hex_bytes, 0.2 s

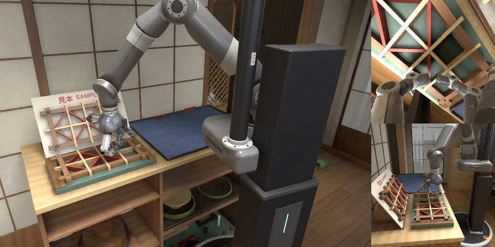R -280 561 962, 1 100 3, 22 -3 98, 12, tips 0 -19 158, 30 125 157, 0 16 160, -30 124 157. Base. Camera 1432, 1 41 91, 100 -3 0

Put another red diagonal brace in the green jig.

7209A87CE7FE802950EAF800800800800800800800800800800800800800800800
